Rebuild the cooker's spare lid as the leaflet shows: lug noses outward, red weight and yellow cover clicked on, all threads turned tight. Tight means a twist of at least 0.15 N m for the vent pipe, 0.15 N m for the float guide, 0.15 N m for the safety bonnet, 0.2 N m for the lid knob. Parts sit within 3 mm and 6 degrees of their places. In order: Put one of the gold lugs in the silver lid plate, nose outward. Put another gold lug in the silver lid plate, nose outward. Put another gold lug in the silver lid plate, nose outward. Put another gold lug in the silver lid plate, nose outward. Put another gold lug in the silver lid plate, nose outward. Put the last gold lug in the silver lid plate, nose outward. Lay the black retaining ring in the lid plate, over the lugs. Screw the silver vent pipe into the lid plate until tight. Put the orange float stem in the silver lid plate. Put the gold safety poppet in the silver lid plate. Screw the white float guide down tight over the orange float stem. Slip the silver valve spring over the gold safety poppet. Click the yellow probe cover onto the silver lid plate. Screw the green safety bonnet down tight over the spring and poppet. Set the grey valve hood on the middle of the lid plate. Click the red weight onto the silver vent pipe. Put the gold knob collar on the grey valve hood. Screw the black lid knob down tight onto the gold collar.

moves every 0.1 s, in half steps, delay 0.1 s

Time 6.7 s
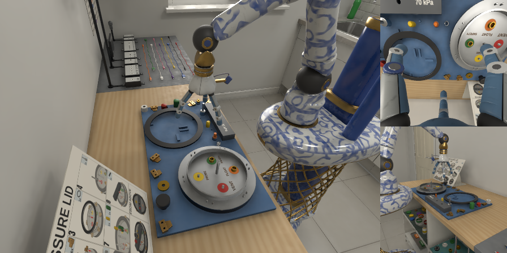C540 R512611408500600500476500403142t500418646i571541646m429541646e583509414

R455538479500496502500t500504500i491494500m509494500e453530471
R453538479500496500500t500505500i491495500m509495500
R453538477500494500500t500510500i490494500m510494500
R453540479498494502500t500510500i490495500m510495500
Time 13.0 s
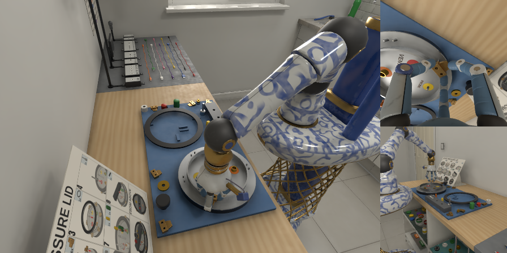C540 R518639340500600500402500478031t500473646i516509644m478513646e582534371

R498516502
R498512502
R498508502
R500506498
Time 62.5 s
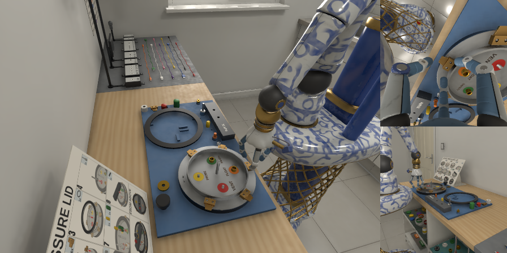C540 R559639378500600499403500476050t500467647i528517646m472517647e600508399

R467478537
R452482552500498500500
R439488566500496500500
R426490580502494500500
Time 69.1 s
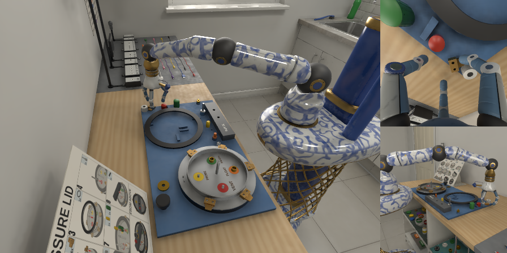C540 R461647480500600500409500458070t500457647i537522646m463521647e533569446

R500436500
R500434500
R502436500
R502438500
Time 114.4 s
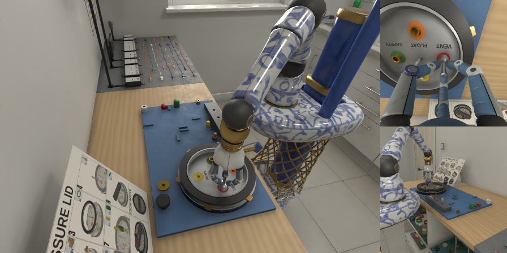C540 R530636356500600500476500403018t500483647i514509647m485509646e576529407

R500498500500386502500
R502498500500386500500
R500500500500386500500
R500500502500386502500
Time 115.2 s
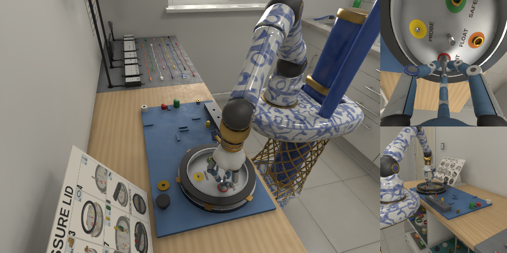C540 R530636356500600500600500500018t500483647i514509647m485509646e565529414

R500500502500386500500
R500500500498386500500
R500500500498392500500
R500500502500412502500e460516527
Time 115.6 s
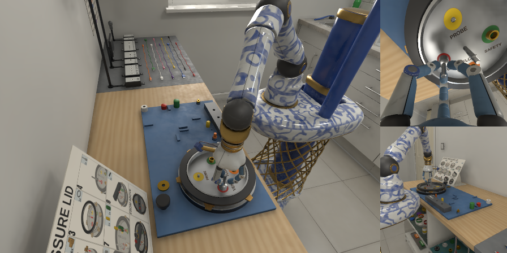C540 R530636356501600500566499575018t500483647i514509647m485509646e559530418

R502502500500428500500e431538544
R504502503500436498500e399574563
R498498500498456500500e410578557
R494494499498480502500
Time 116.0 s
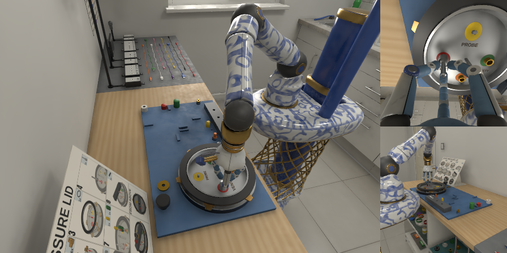C540 R531637356501600501519499598018t500483647i514509647m485509646e545539427

hold
hold
hold
hold
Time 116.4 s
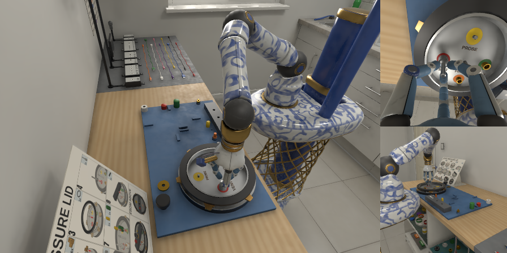C540 R530636356500600500514500599018t500483647i514509647m485509646e539544431

Rt500504500i497498500m502498500
R500500500t500505500i496497500m504498500
Rt500505500i495497500m504498500
Rt500505500i495497500m504498500
Rt500501500i495497500m504498500
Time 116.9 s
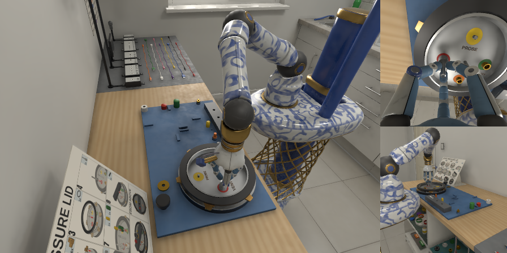C540 R530636356500600500514500599010t500487647i511506647m488507646e539544431

Ri497498499m504497500
Rt500505498i495497497m504498498
Rt500510496i491495494m508495495
Rt500513493i486492491m513493491
Ri486492491
R500500500500512500500
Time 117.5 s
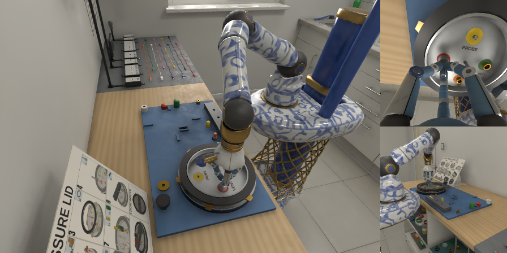C540 R530636356500600500514500599005t500490647i508505647m490506646e539544431

R500500500500552500500t500511494m512492492
R502498500500594500500e514484492
R502498500500612500500
R500498500500614498500
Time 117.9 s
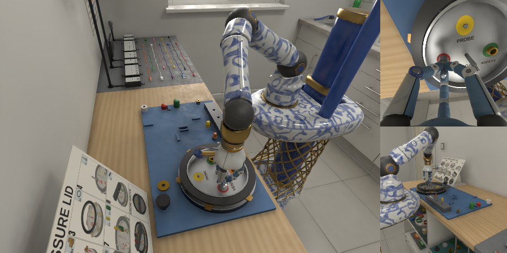C540 R530637356500600500549500587004t500490646i509504647m491507646e541542430

R500498500500616498500
R500498500500616500500
R500498500500616500500i485494492m510490493
R500498500500614500500
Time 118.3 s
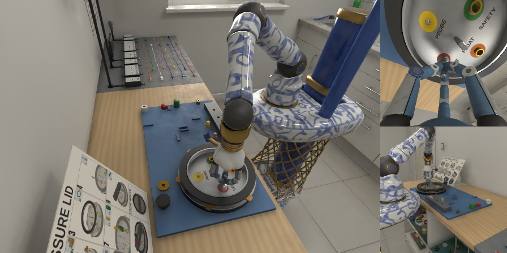C540 R530637356500600500598500520004t500490646i509504647m492507646e546537427

R500498498500614500500
R500498498500614500500
R498498500500616498500i484494491m509489493
R498498500500614498500
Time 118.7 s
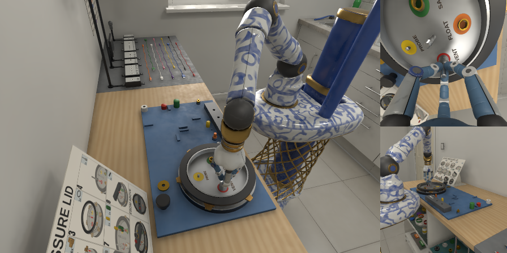C540 R530637356500600500572500431004t500490646i509504647m492507646e552533423

R498498500500614500500
R498498500500616500500
R498500500500616500500
R498498500500614498500
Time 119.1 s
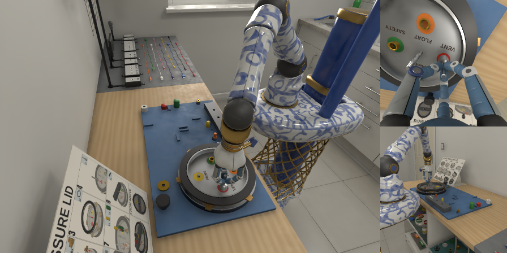C540 R531637356500600500505500400004t500490646i509504647m491507646e558530419

R498498500500614498500
R498500500500614500500i484495491m509488493
R498498500502614500500
R498498502502616500500
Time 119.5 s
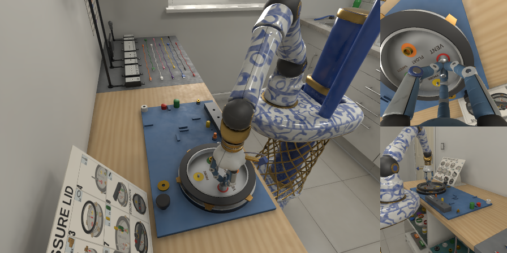C540 R530637355500600500428500431004t500490646i509504647m491506646e564529415

R498500502500616500500
R500498502500614500500
R500498502500614498500
R500500502500616498500e519500487
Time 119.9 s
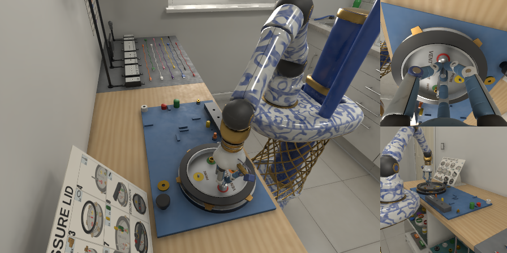C540 R530637355500600500400500509004t500489647i509503647m491506646e569528411

R500500502500616500500i484498491
R500500502502604500500m508486492
R502498500502562500500t501511494i484501492m507484492
R502498502500522500500
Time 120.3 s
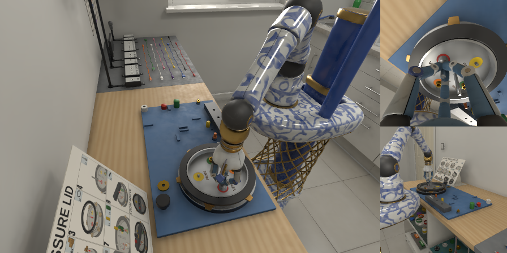C540 R530637355500600500445500583004t500490646i508500645m493509646e574529408

R502498502t501511495i484503493m506482492
hold
Rt501508496i489501495m505489494
Rt500502499i497501499m501496499
Rt500499500i501500500m499500500
Rt500499500i501501500m499500500
Rt500498500i501501500m498500500
Rt500498499i501502499m497501500
Rt500494499i506505500m493502500
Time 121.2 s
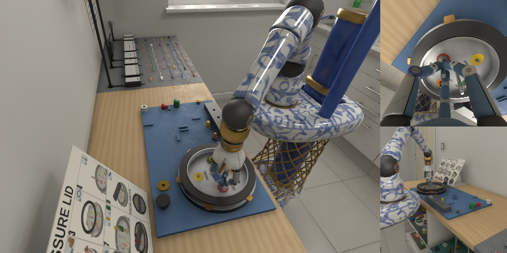C540 R530637356500600500448500585008t500488647i511501646m492510646e575528407

Rt500489500i512511500m488504501
Rm490502501
Rt500493501i506507501
Rt500497500m497500500
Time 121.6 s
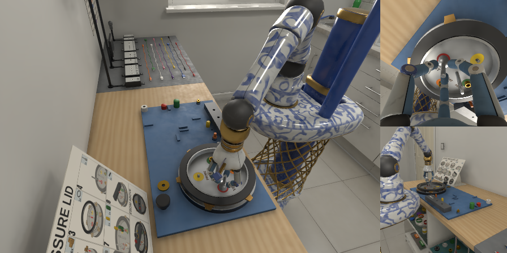C540 R530637356500600500448500585024t500480646i518508646m483512646e575528407

hold
R500500500500492500500
R500498500500466500500
R500498500500446500500
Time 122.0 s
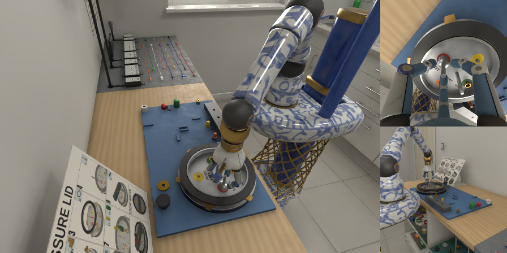C540 R530637356500600500446500584034t500475647i522512647m479513647e575528407

R500506500500462500500
R500518500500486500500
R500526500
R500526500
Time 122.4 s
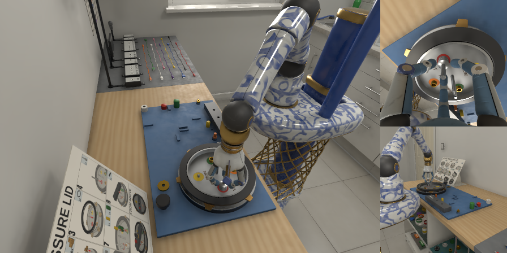C540 R530638356500600500426500567034t500475647i522512647m479513647e573529408

R500524500
R500518500
hold
R502502502
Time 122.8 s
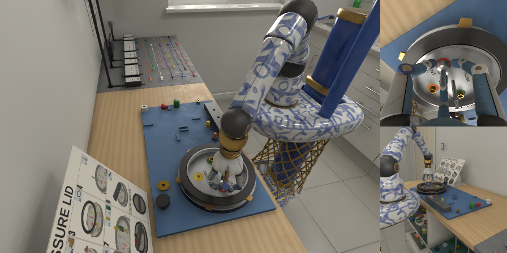C540 R530643355501600500426500567034t500475647i522512647m479513647e571532406

hold
R500500500
Rt500504500i497498500m503498500
Rt500505500i496498500m504497500
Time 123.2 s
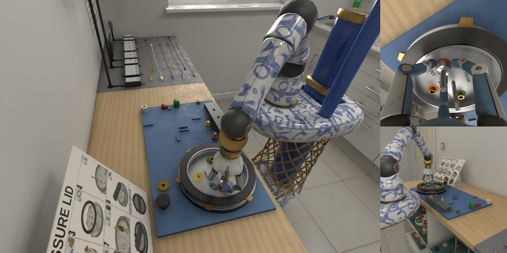C540 R530644356500600500426500567034t500475647i522512647m479513647e571532406

Rt500505500i496498500m504497500
Rt500505500i496497500m504497500
Rt500505500i496497500m505497500
Rt500500499i496497500m500500499
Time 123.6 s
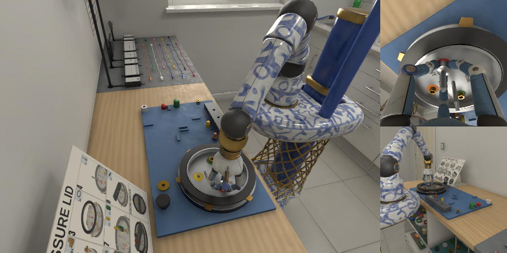C540 R530644356500600500426500567024t500480647i517510647m482510647e571532406

Rt500505498i495497498m506497497
Rt500512494i486493492m515491492
Rt500515493i484491490m518490490
Rt500514494m517490491
R500498500500508500500
R500498500500544500500
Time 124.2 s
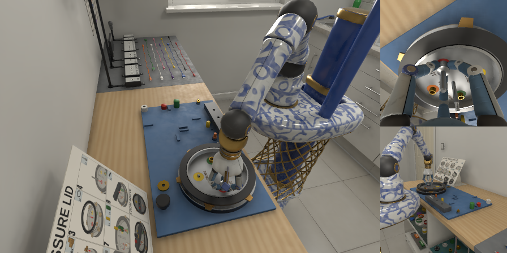C540 R530644356500600500426500568020t500482646i515508646m484510646e571532406

R500498500500578500500m516489491
R500498500500594500500
R498498500500598500500t500514493i479493489m515485490
R498498500500598500500t500516492i476494487m515482488
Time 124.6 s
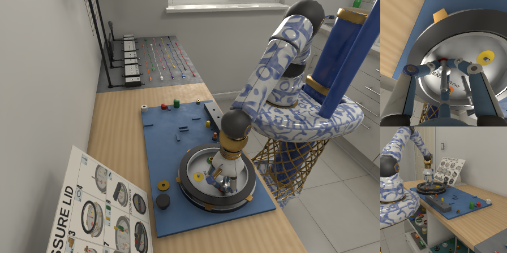C540 R531644356500600500474500597020t500482646i518505646m487513646e575532404

R500498500500588500500t500514493i478499490m512481490
R500498500500554500500t500516492i476500489m512477488
Rt500518491i474501488m513473487
Ri474503488m512472486
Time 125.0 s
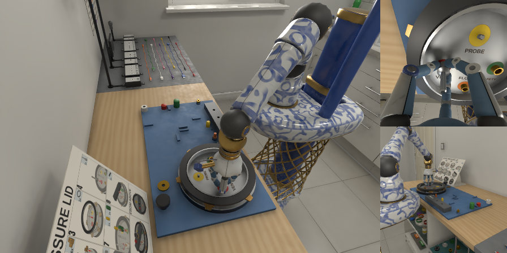C540 R530644356500600500525500597019t500483646i516501645m489516646e579533401

Ri475505489m512471486
Rt500512494i483499492m512480490
R502494500t500504498i495501498m503494498
Rt500499500i501500500m499500500
R502492500t500499500i501501500m498500500
R502488500t500498500i501502500m498500500
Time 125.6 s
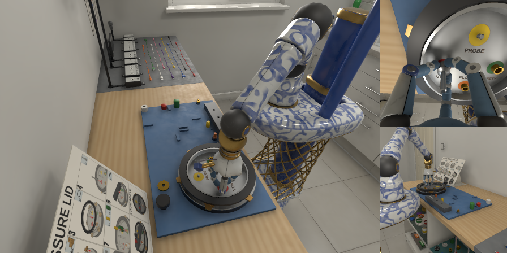C540 R530644356500600500525500597022t500481647i518500645m488518646e579533401

R502476500t500498500i501502500m498500500
R502460500t500495500i503506500m495501500
R500448500i503508501m494498501
R499444504i502508501m494496501
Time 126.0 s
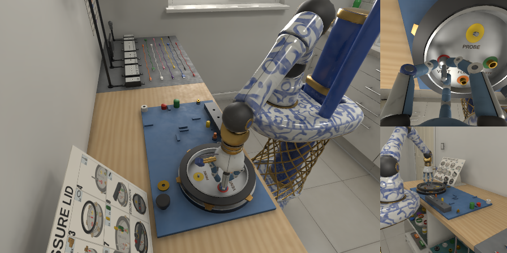C540 R530639355500600499525500597026t500479647i520503645m486518646e580530402

R499448514500494500500m496496500
R499454528500486500500t500499500i500503501m497497500
R498468553502476500500
R500484577502466500500
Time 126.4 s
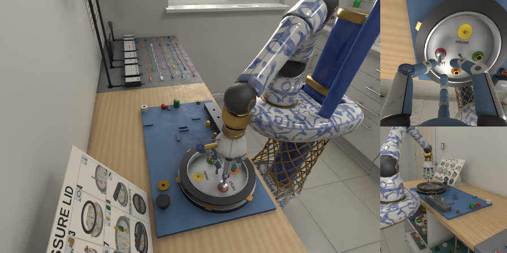C540 R530627358500600499520501598032t500476647i521511646m480513646e582524408

R500500602500454500500i500501500
R500512620500446500500
R499520628502442500500
R499526628502440500500
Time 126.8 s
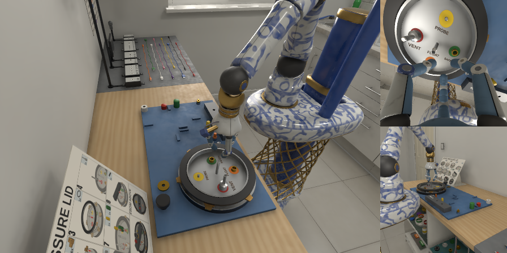C540 R530627383500600499482501598033t500475647i521512647m479512647e582515421

R499532626502440500500
R500536622502444500500
R501534606502452500500
R500532586502460500500
